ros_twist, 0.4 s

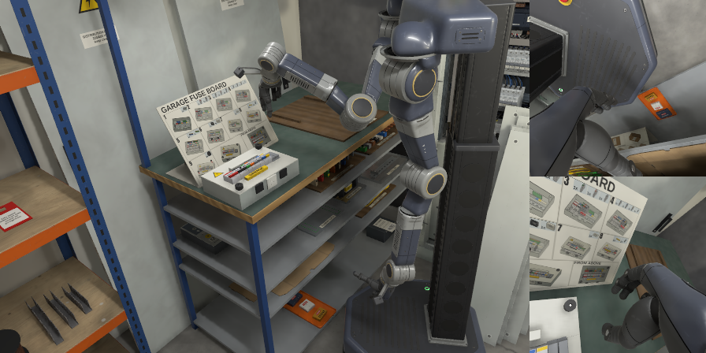R 504 -137 1064, 0 0 -100, 36 -93 0, 45, tips 15 17 124, 24 77 125, 6 77 125, -10 40 65, -22 40 59. L 171 93 512, 72 -58 -38, 49 6 87, 96, tips 15 12 123, 21 -106 124, 4 -106 125, -13 -107 122, -28 -104 102. Base. Camera 162 1231 1616, 23 -84 -50, -97 -21 -10

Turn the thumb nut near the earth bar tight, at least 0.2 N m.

right_twist: {linear: {x: -0.002, y: 0.000, z: 0.003}, angular: {x: 0.00, y: 0.00, z: 0.00}}
right_gripper: {position: 0.046}
right_thumb: {thumb_x: 0.000, thumb_y: 0.000, thumb_z: 0.000}
right_index: {index_x: 0.000, index_y: 0.000, index_z: 0.000}
right_middle: {middle_x: 0.000, middle_y: 0.000, middle_z: 0.000}
right_ring: {ring_x: 0.000, ring_y: 0.000, ring_z: 0.000}
right_little: {little_x: -0.001, little_y: -0.003, little_z: 0.000}
left_twist: {linear: {x: 0.000, y: 0.000, z: 0.000}, angular: {x: 0.00, y: 0.00, z: 0.00}}
left_gripper: {position: 0.096}
left_thumb: {thumb_x: 0.000, thumb_y: 0.000, thumb_z: 0.000}
left_index: {index_x: 0.000, index_y: 0.000, index_z: 0.000}
left_middle: {middle_x: 0.000, middle_y: 0.000, middle_z: 0.000}
left_ring: {ring_x: 0.000, ring_y: 0.000, ring_z: 0.000}
left_little: {little_x: 0.000, little_y: 0.000, little_z: 0.000}
cmd_vel: {linear: {x: 0.000, y: 0.000}, angular: {z: 0.000}}
